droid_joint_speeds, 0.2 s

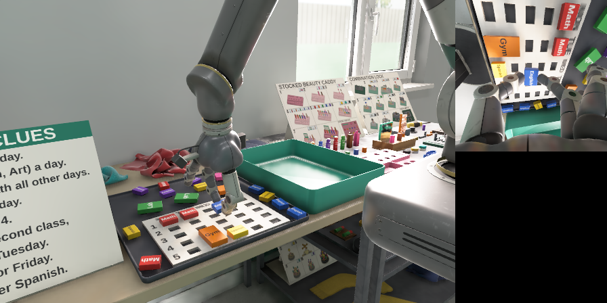R joints -68 28 -39 124 4 34 17, 467 207 71, 17 -12 -98, 98 -6 18, 24, tips 0 -25 176, 30 111 168, 0 23 178, -30 111 167. Torso joints 722. Base. Camera -83 562 387, 79 -54 -29, -57 -82 -3

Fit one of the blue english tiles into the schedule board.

[0.19, 0.17, 0.21, -0.01, 0.19, -0.18, -0.08, 0.94, 0.000, 0.000, 0.000, 0.000, 0.000, 0.000, 0.000, 0.000, 0.000, 0.000, 0.000, 0.000, 0.000, 0.000, 0.000, 0.00]
